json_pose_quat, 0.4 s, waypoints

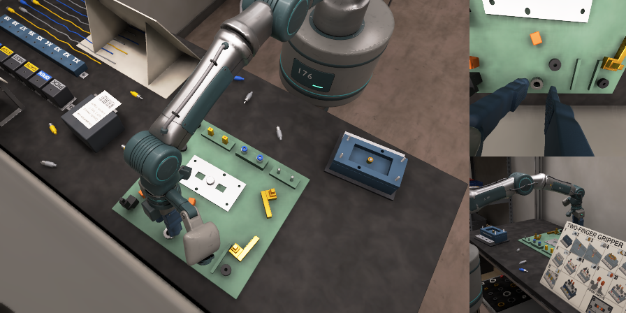R 837 -50 72, 18 10 -98, 25 96 15, 35. Base. Camera 948 195 810, -41 -27 -87, -53 85 -1
{"arm": {"position": [0.837, -0.050, 0.072], "rotation": [0.084, 0.130, 0.986, 0.063], "gripper": 0.035}, "base": [0.000, 0.000, 0.000]}

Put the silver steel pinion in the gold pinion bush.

{"arm": {"position": [0.852, -0.059, 0.046], "rotation": [0.096, 0.137, 0.984, 0.060]}}
